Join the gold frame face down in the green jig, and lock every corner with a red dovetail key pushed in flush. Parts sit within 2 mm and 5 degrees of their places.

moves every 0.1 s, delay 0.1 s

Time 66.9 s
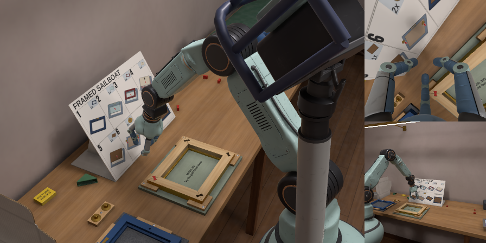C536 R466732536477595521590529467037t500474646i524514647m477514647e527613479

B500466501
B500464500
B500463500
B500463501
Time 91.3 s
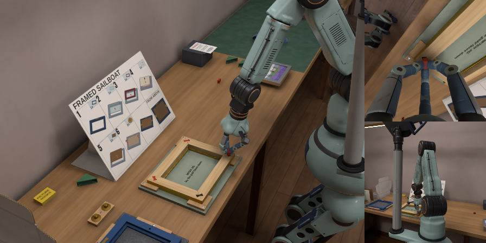C536 R539740541486599506404485523005t500490647i511506646m492504647e589603553

R502501499
R503501499500500499500
R501502500498500495500
R498502501497500492500
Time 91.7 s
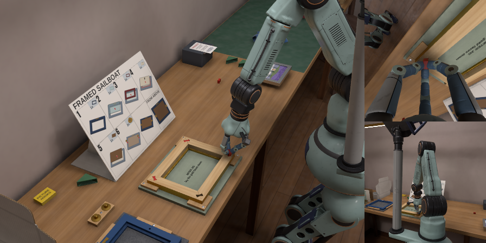C536 R540741541487599505404486523005t500490647i510506646m492504647e588603553

R497502501497500491500
R497502500497500491500
R498501500498500494500
hold
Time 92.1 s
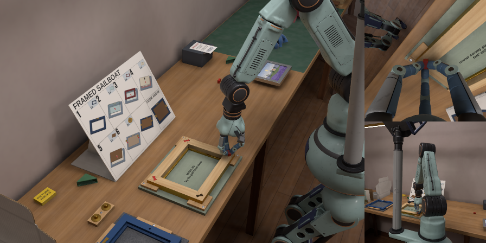C536 R539742541500600501403500524005t500490647i510506646m492504647e584606554

hold
Ri497497498m504498498
Rt500501499i499499499m501499499
Rt500499500i501501500m499500500
Rt500497500i503502500m497502500
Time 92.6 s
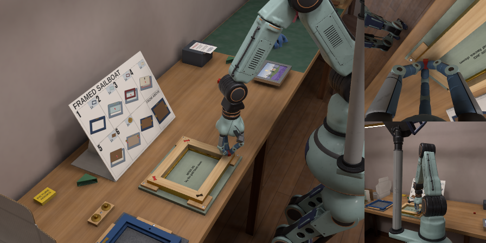C536 R539742541501600500403500524005t500490647i511506646m492504647e584606554

Rt500495500i504503500m495503500
Rt500490500i507504500m490506500
Rt500493500i504502500m492505500
Rm495503500
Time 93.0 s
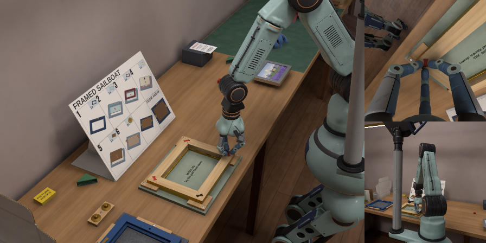C536 R539742541501600500403500524015t500484647i515509646m487507647e584606554

R500499500
R500495500
R501491501
R504490502
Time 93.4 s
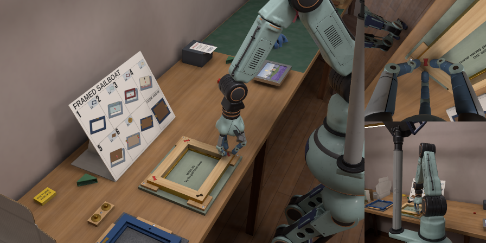C536 R539741541501600500403500524024t500480647i517510646m482510647e584606554

R507493504
R509497504
R509501504
R505506503
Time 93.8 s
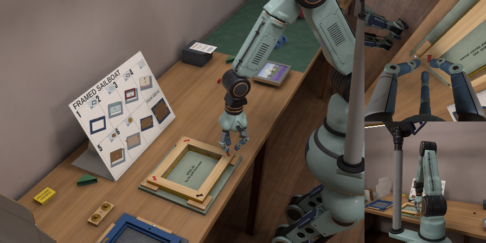C536 R542738542500600500403500524024t500480647i517510646m482510647e588603556

R501510501
R500510500
R500508500
R500504500
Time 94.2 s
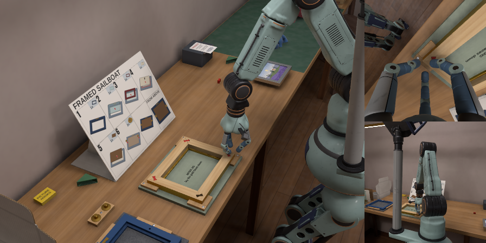C536 R543741543501600500403501524024t500480647i517510646m482510647e586605555

R500502500
Ri501501501
R501502500500500500500
hold
hold
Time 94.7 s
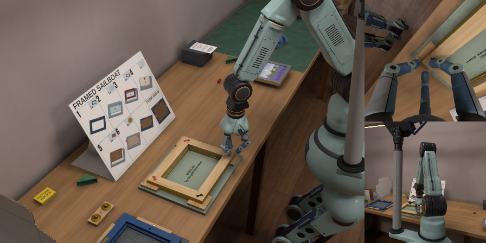C536 R543742543500600500403500524023t500480647i516509646m482510647e586605555

R500494501t500494500i508505502m495503500
R500487505i510506502m495504500
R500482521500502501500i507504500
R500482538500504503500t500498500i502501499
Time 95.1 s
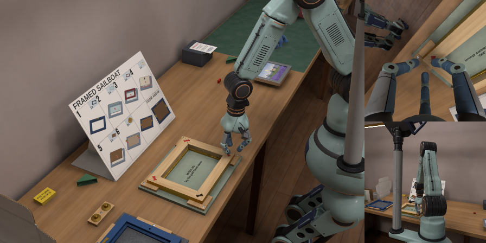C536 R543739543500600500403500524033t500476647i522513647m479512647e588603556

R499485552500505507500i499499499
R500489559501506510500m499500500
R500492562503508511500
R500494562504509510500
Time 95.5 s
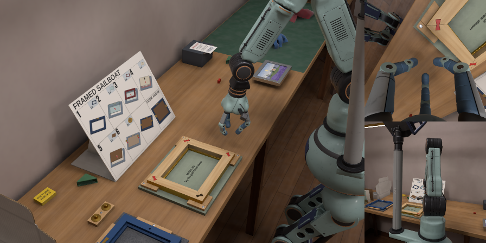C536 R542732567488599501406489532037t500474647i523514647m477513647e599598567

R499496562504508507500
R499497563504509505500
R499498563504509503500
R499499563503509502500
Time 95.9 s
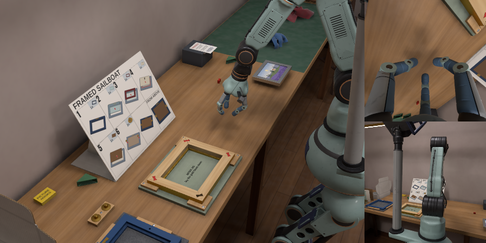C536 R542731594479598507412478543037t500474647i523513647m477513647e601598574

R499500563503510501500
R499501563503510501500
R499502562503509501500
R499503562503509502500
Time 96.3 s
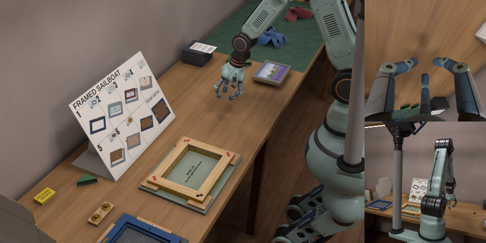C536 R542731617479597512419476553037t500474647i523513647m477513647e599601581

R499504562504509502500
R499505561503509501500
R499506559498508497500
R498507556493507492500
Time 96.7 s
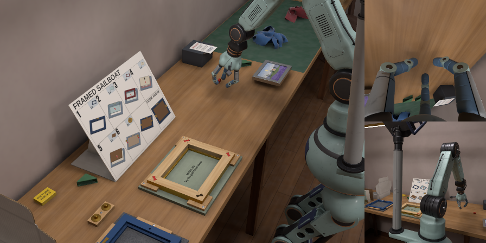C536 R541732644479596518427472562037t500474647i523513647m477513647e596607593

R497508550491506489500
R498509544491505489500
R499511539492505492500
R499513534493504494500
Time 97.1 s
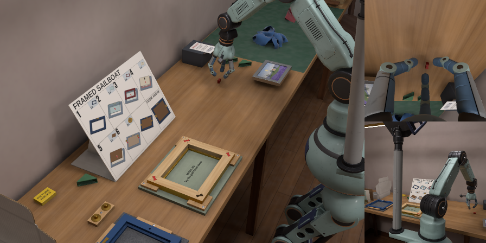C536 R541736668496600505431493572037t500474647i523513647m477513647e588625612

R499513524
R499512513499501499500
R500507505
R500503502
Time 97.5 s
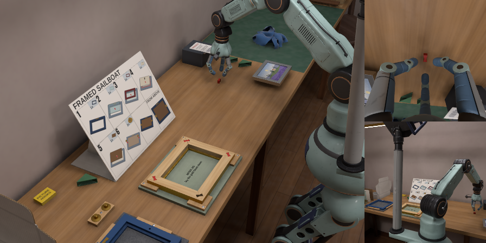C536 R541741676500600499433501574037t500474647i523513647m477513647e586633618

hold
hold
R500503499500501500500t500505500i496498500m504498500
R500508499500503500500
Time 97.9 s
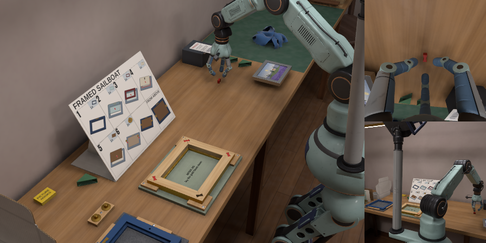C536 R541741677500600500433500574037t500474647i523513647m477513647e586634618

R500514499500503500500t500505500i496498500m504498500
R501517499500502500500t500505500i496497500m504497500
R500515500t500505500i496497500m504497500
R500510500t500505500i496497500m504497500
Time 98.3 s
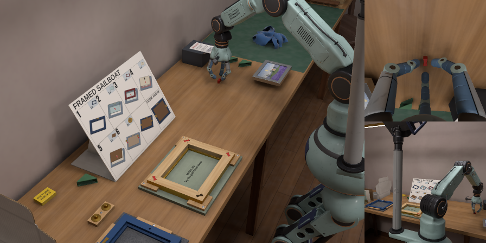C536 R541748676500600500436500577025t500481647i518511647m482510647e585637620

Rt500505500i496498500m505498500
Rt500505500i495498500m505498500
Rt500505500i495498500m505498500
Rt500505500i495497500m505497500
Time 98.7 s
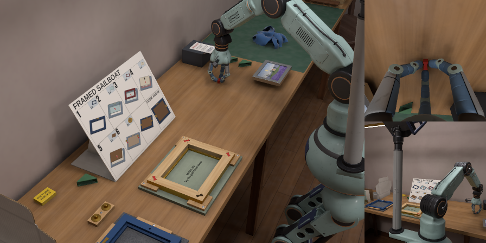C536 R541749676500600500436500577015t500486647i514508647m486508647e585638620

Rt500505500i495497500m505497500
Rt500501500i499499500m505497500
Rt500503499i496498498m503498498
Rt500505497i493496496m506496496
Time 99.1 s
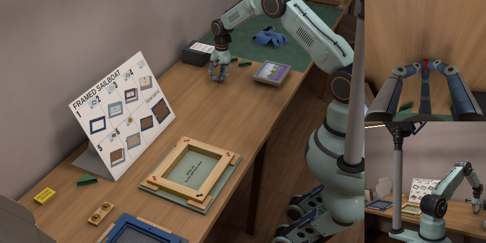C536 R541749677500600500436500577007t500490647i511507648m490506648e585638620

R500499500i494496496m504497496
R500493500
R500485497t500503498i496497497m502498498
R498477484503496502500i497497498
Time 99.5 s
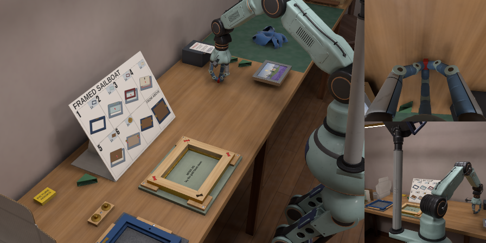C536 R541748677500600500436500577005t500490647i510506646m491505646e585637619

R495473469506492504500
R494476460509490507500
R494483456511488510500
R494487451513486512500
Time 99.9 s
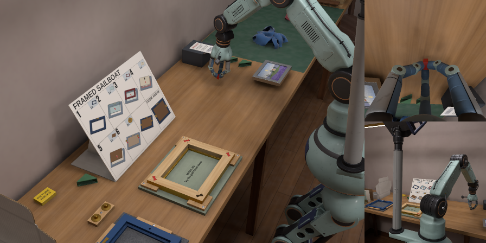C536 R539738665493599508429490570006t500490646i510506646m491505646e588622609

R493488445512484511500
R492489441508482506500
R491490438505480501500
R490492439502479498500
